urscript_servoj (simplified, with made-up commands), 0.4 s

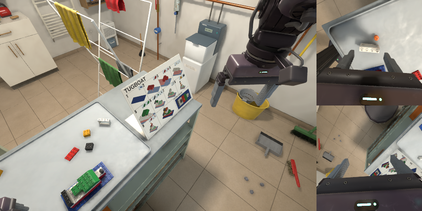R joints -14 141 40 121 -72 49 155, 386 -216 425, 0 0 -100, 0 100 0, 110. L joints 35 117 -87 131 -39 -10 31, 177 441 87, 0 0 -100, 94 35 0, 78. Torso joints 854. Base. Camera 131 -1 703, 66 -3 -75, -4 -100 0
right: servoj([-0.2439, 2.4658, 0.7063, 2.1051, -1.2510, 0.8610, 2.6969])
right: rq_move(0)
left: servoj([0.6175, 2.0415, -1.5098, 2.2823, -0.6808, -0.1705, 0.5332])
left: rq_move(75)
set_torso([0.854])
set_base([0.000, 0.000, 0.0000])

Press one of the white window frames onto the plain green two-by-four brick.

right: servoj([-0.2447, 2.4667, 0.7062, 2.1045, -1.2506, 0.8610, 2.6970])
left: servoj([0.5905, 1.9602, -1.5510, 2.2212, -0.6229, -0.2060, 0.4974])
set_base([0.000, 0.000, 0.0002])
